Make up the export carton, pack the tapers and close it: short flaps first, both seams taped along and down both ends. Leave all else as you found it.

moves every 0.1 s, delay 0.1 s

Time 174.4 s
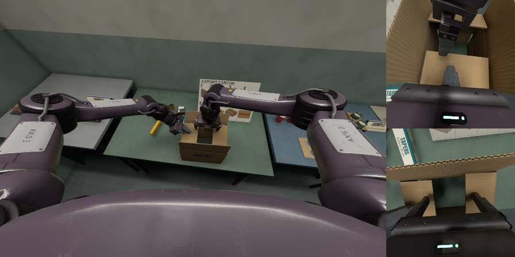C559 R517664350502598519599500489110e577570305 L494667347564576494490501400000e407571302

R498508499 L501499498
R500504499 L499492499
L496481499
R500501499 L492466499500499500500
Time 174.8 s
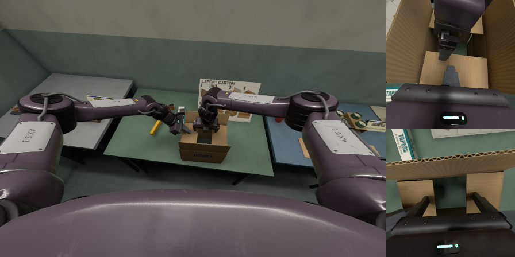C559 R516667350503598519600499490109e575572305 L494665346564577494490500400000e406570302

L490457496500497500500
L493457486500492500500
L498463475499485501500
L504473463499477501500e472492476
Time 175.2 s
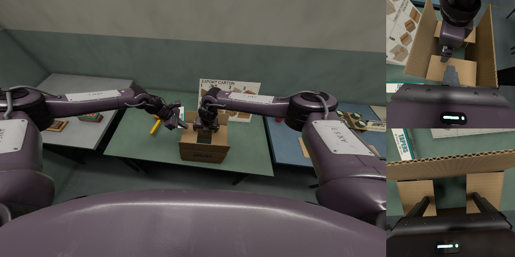C559 R516668350503598519600499490109e575572305 L491649344564576499497501400000e396562297

L509481456500471501500e477498477
L512489453500468501500
L512494455500468501500
L512499460499469501500
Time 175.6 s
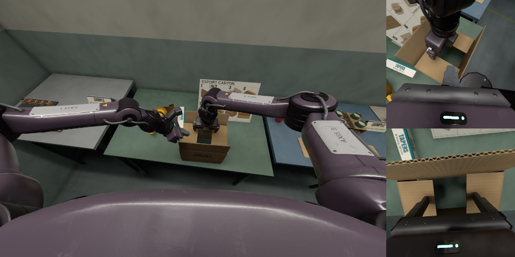C558 R516668350503598519600499490109e575572306 L494640327558578524538500407000e386561287

L511503466499472501500
L508503476500479501500
L506502484500486501500
L503501492500493501500
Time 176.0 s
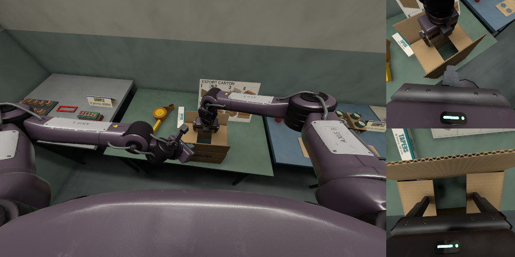C558 R516668350502598519600499490109e575572306 L497641312545579543569500428000e392568293

hold
hold
L499506504500499500500
L500513509
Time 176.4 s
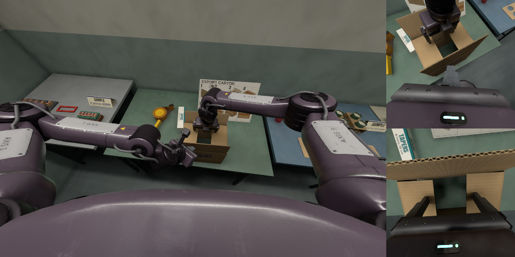C558 R516668350502598519600499490109e575572306 L498641310540579547576500435000e395570295

L500517516
L501519523e501501501
L502517526e504499504
L502515527
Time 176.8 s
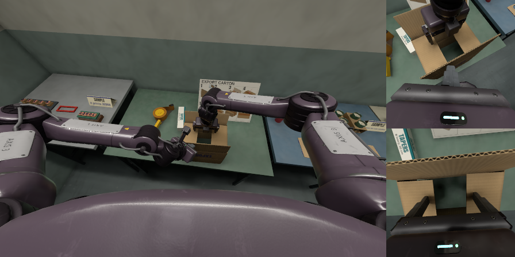C558 R516668350502598519600499490109e575572306 L498647316539579547577500436000e395571295

L502518526
L502522524
L502525521
R501499498500500501495 L502527518
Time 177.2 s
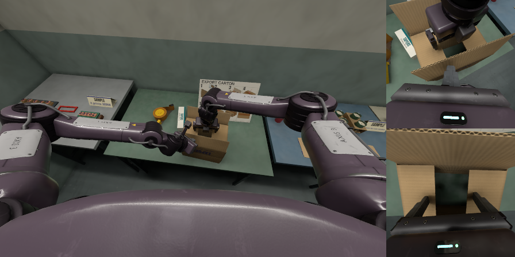C558 R516668351503598519600499490109e575572306 L499656329540579547576500435000e398573297

R502491498 L502526512
R503480498499500500484 L501521507
R505464499500500500500 L501512503
R507452501500499500474e512472501 L500505499
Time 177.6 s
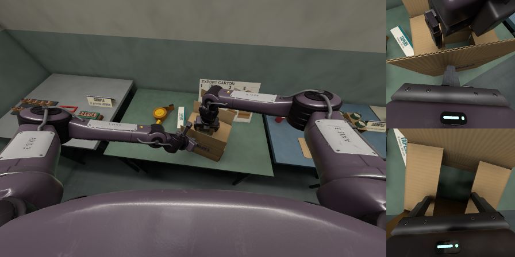C559 R516665350502598519600500490104e577570305 L500666334539579547576500435000e402577297

R511452509501497500500e508464502 L501501498
R515461520502493500460e508466500
R521473534502489500461e507478498 L500499499
R524486542503487500460e503489499
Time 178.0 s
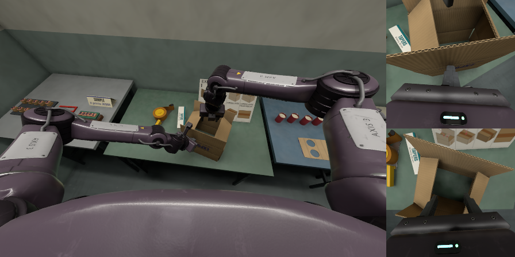C558 R520646354501598521600500494064e582556305 L500668335539579547576500435000e402578297

R522500537503488500460
R517510524503490500472
R509517503502494500500
R502519485501497500500
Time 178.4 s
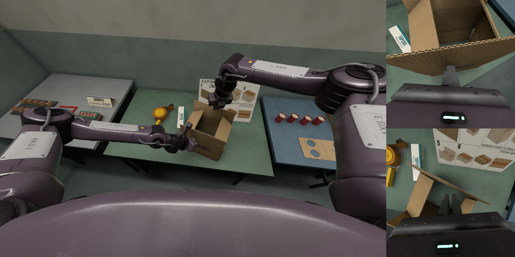C559 R530643371497597524599500514000e583553304 L500668334539579547576500435000e402578297

R499514473501499500500
R498510469
R497511470
R497515472
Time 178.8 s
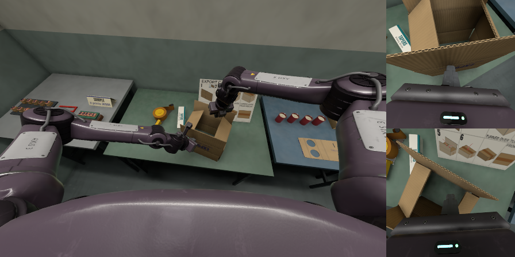C559 R530650362496597526599500517000e589557302 L500668334539579547576500435000e402578297

R498519474
R498522478
R498524483
R499524486
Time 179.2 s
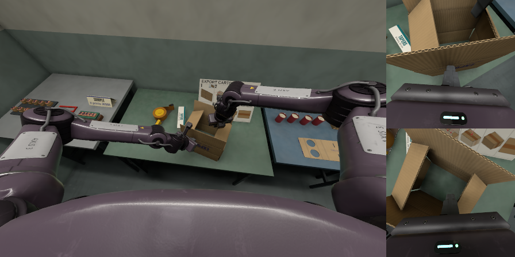C559 R529657352496597526599500516000e592561300 L500668335539579547576500435000e402578297

R499520490
R500513494
R500506497
hold
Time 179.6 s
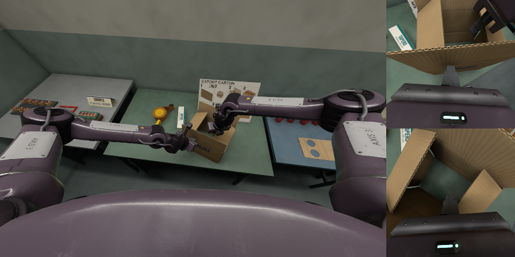C558 R529667347496597525599500517000e591566300 L500668335539579547576500435000e402578297

hold
hold
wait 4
R498494500 L497496495
R496486501 L494491490
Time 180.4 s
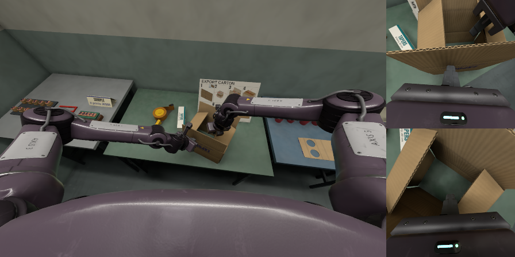C559 R529667347496597525599500517000e591566300 L500668334539579547576500435000e402578297

R494476502 L491481487
R495469502e499484503 L489470487e484483494
R499466500e502481501 L487459491e482475494
R503465498 L486451497
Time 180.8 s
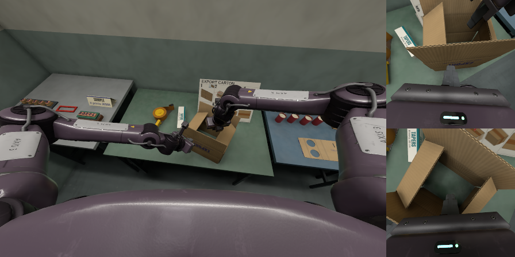C559 R527656348496597526599500517000e591561300 L495657329540579547576500435000e396573295

R507467497501500500500 L484451502500499500500
R512471498503499501500 L479457507500497500500
R520479500506499502500 L469470513500494500500
R527487502508499502500 L459484518500491500500
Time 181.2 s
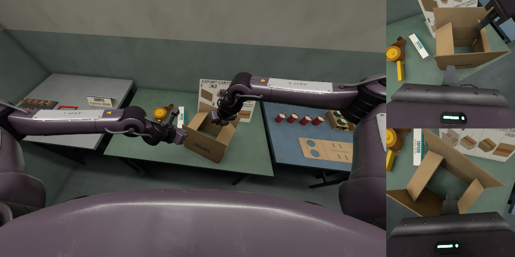C559 R531643348495596529598500517000e597554298 L486638332538578549578500438000e388562289

R531492503510498502500 L452495522500489500500
R533495504511497502500 L447501524500487500500
R534496505512497502500 L445504524500487500500
R534496505512498502500 L445504524500487501500e489495479
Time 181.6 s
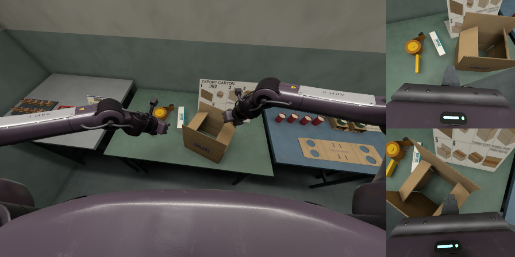C558 R545640350491590543598500521000e611554285 L464636342529579554588500453000e377559276

R533496504512498503500 L448503523500487501500
R530496504511498503500 L453503521500489500500
R523497502508499502500 L464503515500492500500
R514498501505499501500 L477501509501494500500
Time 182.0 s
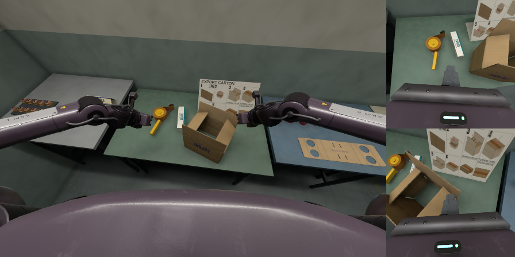C558 R558638352486581557597500523000e622556267 L442638353519579558595500469000e372558267

R506499501 L489500505
hold
L500499499
hold
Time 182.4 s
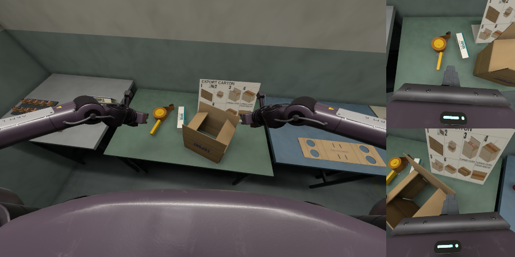C558 R561638353485579559597500524000e624556263 L438638355517579560596500473000e372558265

hold
hold
R501499498
R501499498
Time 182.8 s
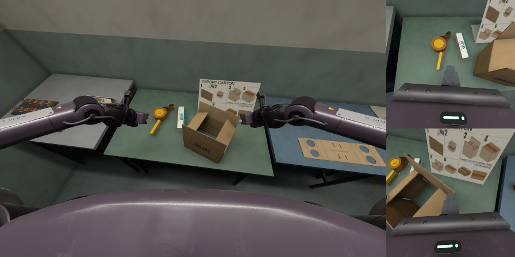C558 R561638353485579559597500524000e624556263 L438638354517579560596500473000e372558265

R500500498
hold
hold
hold
B501503497
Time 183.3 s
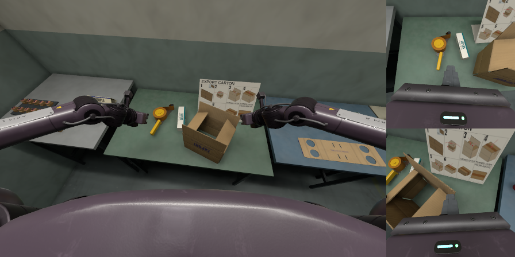C558 R561638352485579559597500524000e625557262 L438638354517579560596500473000e372558265

B505511490
B510522478
B516533467
B520541459
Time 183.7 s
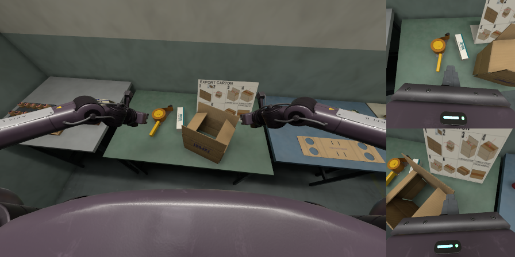C558 R560638353485579560597501524000e622557264 L437637355516578560596501473000e370558266

B524548452
L499500499 B526552447
B527554445
R502499498 B526553446
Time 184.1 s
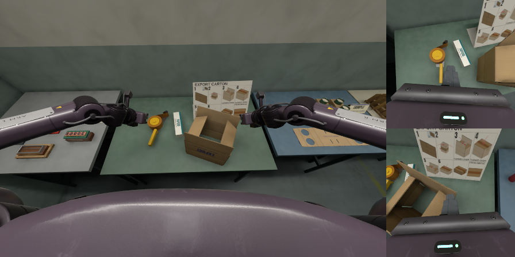C558 R561638353485579559597500524000e625557263 L438638355517579560596500473000e372558266

B525550449
B522544455
B518536463
B513527472
